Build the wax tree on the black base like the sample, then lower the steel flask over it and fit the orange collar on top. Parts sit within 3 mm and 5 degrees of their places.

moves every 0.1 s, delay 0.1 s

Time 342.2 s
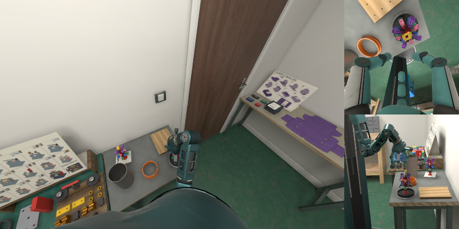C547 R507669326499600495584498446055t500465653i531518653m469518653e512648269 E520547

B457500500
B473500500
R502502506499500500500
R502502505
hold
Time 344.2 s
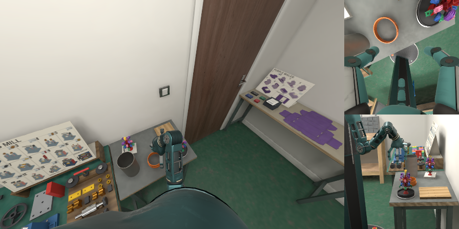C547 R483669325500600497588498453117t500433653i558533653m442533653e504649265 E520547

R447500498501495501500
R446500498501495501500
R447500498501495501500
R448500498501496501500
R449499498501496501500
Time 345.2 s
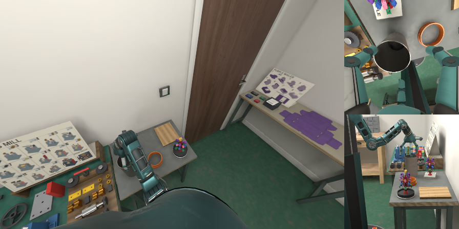C547 R435669323500600499594499466120t500432653i559534652m441534652e486644271 E520547

R487500500
R494500500
R498500499500499500500
hold
R500500500
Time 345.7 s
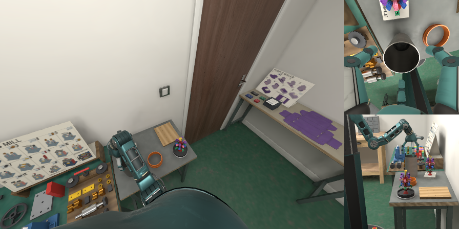C547 R432669323500600500594500467120t500432653i559534652m441534652e484643271 E520547

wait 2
R501505499t500503499i499499500m501499500
R501510498t500510500i489494501m512493501
R501517498t500503499i498499500m503498500
R500521498t500505501i492496501m508496501
R500526499t500515500i480488499m520489499
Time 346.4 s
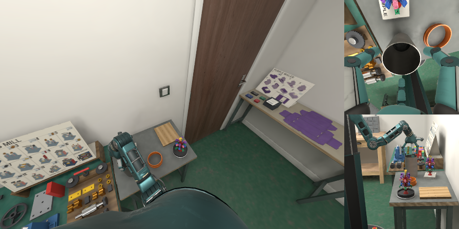C547 R432673323500600500594500467106t500438653i553531653m447530653e485644270 E520547

R500528499t500498500i500500499m499500500
R500526500t500496499i506503499m495503499
R500525500t500493499i508504499m493504499
R499518501i505503500m495503500
R499512501t500499500i502501500m498501500
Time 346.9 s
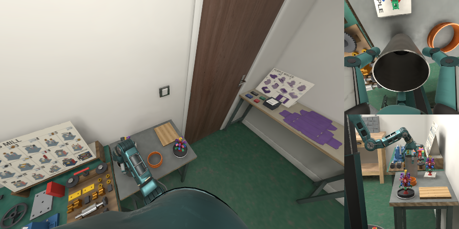C547 R432687322500600499594499467110t500437652i555532652m445531652e488646266 E520547

R500506500
Ri499500500m501499500
hold
hold
Rt500503500i497498500m502499500
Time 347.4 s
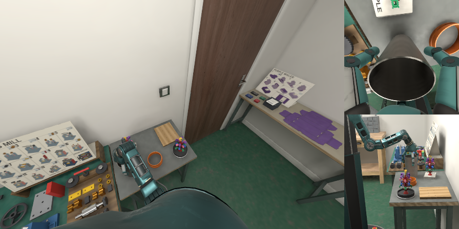C547 R432689322500600500594500467111t500436652i555532652m445532652e488646266 E520547

Rt500505500i495497500m504497500
hold
Rt500503500i495497500m504497500
Rt500502500i495497500m504497500
Ri495497500m504497500
Rt500502500i499500500m501500500
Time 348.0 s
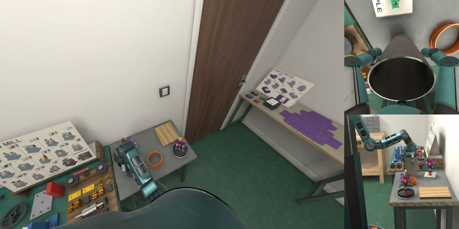C547 R432689322500600500594500467099t500442652i549529652m449529652e488646266 E520547

Rt500503500
Rt500504500
Rt500505500i491495500m509495500
Rt500517499i475486497m524486497
Rt500528496i462478490m538478491
Rt500531494i459477487m541477488
Rt500531494
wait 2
R500499500
R500498500
R500496500
R500491500
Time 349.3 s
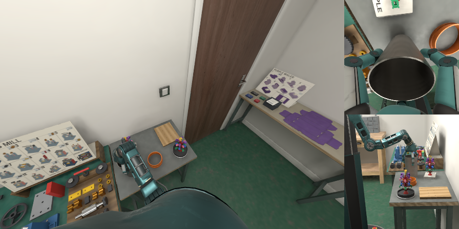C547 R432689322500600500594500467094t500445652i548527652m451528652e488646266 E520547

R500486500
R500480500501501501500
R502474501
R508474504500502500500
R515476508500505500500
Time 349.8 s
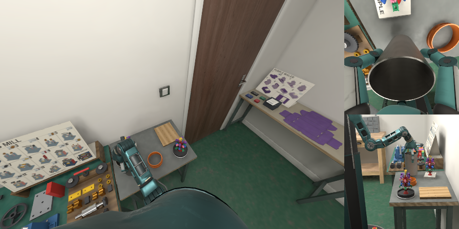C547 R432682322500600500594500466094t500445652i548527652m451528652e488646266 E520547

R523480510500507500500
R530479513500509501500
R537478514500511500500
R542475516501513500500
R544474516501513500500
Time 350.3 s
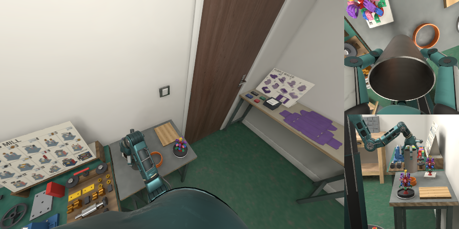C547 R447672329499600500588501452094t500445652i548527652m451528652e491646269 E520547

R544474515500512500500i459478487m541478488
R543474516500512499500i459478487m541478488
R542474517500511499500i459478487m541478488
R543473518501511499500i459478487m541478488
R543473518501510499500i459478487m541478488
